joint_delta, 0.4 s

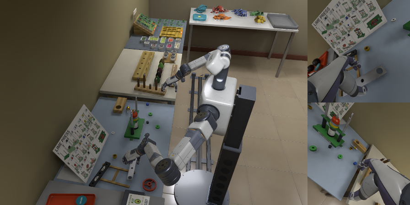R joints 20 98 -39 132 58 -39 37, 420 -356 946, 2 -5 -100, 96 28 0, 81, tips 15 -1 124, 24 95 125, 6 95 125, -10 40 66, -21 39 59. L joints 56 70 -90 121 22 -61 87, 467 316 818, 0 0 -100, -97 -24 0, 60, tips 15 -9 124, 24 -84 126, 6 -84 126, -10 -40 66, -21 -39 59. Torso joints 711. Base. Camera 26 1223 2088, 25 -75 -62, -94 -33 2

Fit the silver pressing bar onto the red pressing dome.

R501501500501501500500499t500500500i500501500m500501500r500500500l501500500 L495479463467461523535485t500492500i500508500m500510500r500500500l500500500 B500500500
